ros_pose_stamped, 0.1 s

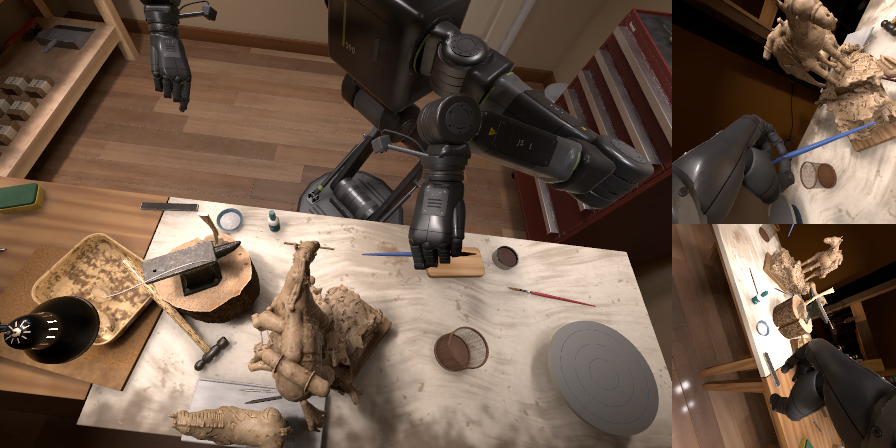R 481 -199 211, 32 -7 -95, 22 98 0, 21, tips 15 22 124, 15 73 125, 7 43 74, -10 40 66, -22 39 60. L 334 471 284, -8 43 -90, -89 -44 -13, 0, tips 18 -35 106, 19 -54 108, 6 -44 67, -10 -42 60, -21 -40 54. Camera 613 511 785, -34 -33 -88, -77 63 6
right_pose: {position: {x: 0.4808, y: -0.1993, z: 0.2108}, orientation: {x: 0.109, y: 0.980, z: -0.019, w: 0.163}}
right_gripper: {position: 0.0211}
right_thumb: {thumb_x: 0.0150, thumb_y: 0.0218, thumb_z: 0.1238}
right_index: {index_x: 0.0151, index_y: 0.0725, index_z: 0.1252}
right_middle: {middle_x: 0.0065, middle_y: 0.0433, middle_z: 0.0741}
right_ring: {ring_x: -0.0101, ring_y: 0.0403, ring_z: 0.0660}
right_little: {little_x: -0.0218, little_y: 0.0389, little_z: 0.0597}
left_pose: {position: {x: 0.3343, y: 0.4711, z: 0.2840}, orientation: {x: -0.835, y: 0.502, z: 0.150, w: 0.168}}
left_gripper: {position: 0.0000}
left_thumb: {thumb_x: 0.0178, thumb_y: -0.0355, thumb_z: 0.1065}
left_index: {index_x: 0.0191, index_y: -0.0538, index_z: 0.1081}
left_middle: {middle_x: 0.0065, middle_y: -0.0435, middle_z: 0.0669}
left_ring: {ring_x: -0.0098, ring_y: -0.0416, ring_z: 0.0597}
left_little: {little_x: -0.0213, little_y: -0.0403, little_z: 0.0542}

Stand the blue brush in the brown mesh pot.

right_thumb: {thumb_x: 0.0154, thumb_y: 0.0223, thumb_z: 0.1238}
right_index: {index_x: 0.0150, index_y: 0.0717, index_z: 0.1251}
right_little: {little_x: -0.0215, little_y: 0.0388, little_z: 0.0597}
left_pose: {position: {x: 0.3255, y: 0.5336, z: 0.2781}, orientation: {x: -0.800, y: 0.526, z: 0.199, w: 0.208}}
left_thumb: {thumb_x: 0.0188, thumb_y: -0.0405, thumb_z: 0.1045}
left_index: {index_x: 0.0201, index_y: -0.0488, index_z: 0.1051}
left_middle: {middle_x: 0.0065, middle_y: -0.0445, middle_z: 0.0649}
left_ring: {ring_x: -0.0098, ring_y: -0.0426, ring_z: 0.0577}
left_little: {little_x: -0.0213, little_y: -0.0413, little_z: 0.0522}
